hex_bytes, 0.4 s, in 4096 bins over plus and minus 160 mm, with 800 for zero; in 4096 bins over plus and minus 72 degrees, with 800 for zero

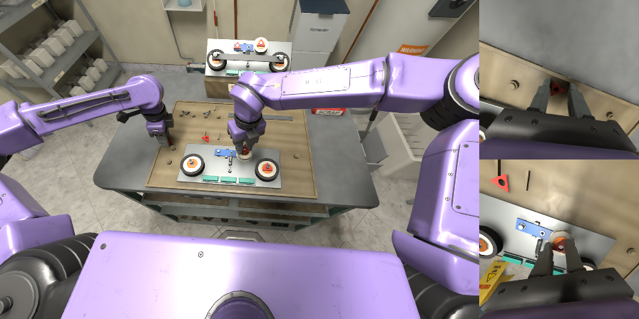R 14 466 301, -5 100 -1, 91 5 42, 26. L -273 514 370, -13 99 -2, -14 0 99, 36. Base. Head 4 61. Camera 545, 0 88 48, 100 0 0

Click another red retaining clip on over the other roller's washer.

80380280F800800800FFF8068008178048038009DA800800800800800
